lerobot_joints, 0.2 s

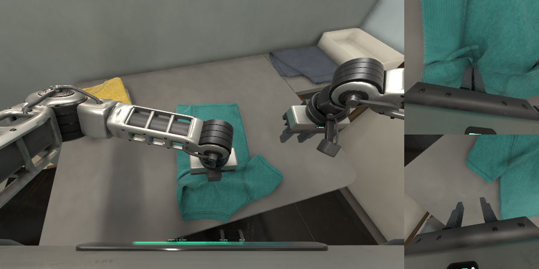R joints 71 68 -84 129 -111 81 -118, 358 -248 892, 14 0 -99, -1 100 0, 39. L joints 64 11 -99 109 -121 87 106, 290 -25 803, 5 0 -100, 9 -100 0, 3. Torso joints 417. Base. Head 0 56. Camera 111 0 1277, 56 0 -83, 0 -100 0
{"right_j1.pos": 70.7, "right_j2.pos": 67.5, "right_j3.pos": -84.4, "right_j4.pos": 128.8, "right_j5.pos": -110.6, "right_j6.pos": 81.5, "right_j7.pos": -117.9, "right_grip.pos": 35, "left_j1.pos": 64.3, "left_j2.pos": 10.9, "left_j3.pos": -98.5, "left_j4.pos": 108.9, "left_j5.pos": -121.3, "left_j6.pos": 87.1, "left_j7.pos": 106.1, "left_grip.pos": 3, "t1.pos": 416.7, "forward.pos": 0.0, "left.pos": 0.0, "turn_left.pos": 0.0, "pan.pos": 0.0, "tilt.pos": 56.2}

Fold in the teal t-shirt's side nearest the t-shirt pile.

{"right_j1.pos": 70.7, "right_j2.pos": 67.5, "right_j3.pos": -84.4, "right_j4.pos": 128.8, "right_j5.pos": -110.6, "right_j6.pos": 81.5, "right_j7.pos": -117.9, "right_grip.pos": 35, "left_j1.pos": 64.4, "left_j2.pos": 10.8, "left_j3.pos": -98.4, "left_j4.pos": 108.9, "left_j5.pos": -121.2, "left_j6.pos": 87.2, "left_j7.pos": 106.1, "left_grip.pos": 0, "t1.pos": 416.8, "forward.pos": 0.0, "left.pos": 0.0, "turn_left.pos": 0.0, "pan.pos": 0.0, "tilt.pos": 56.0}
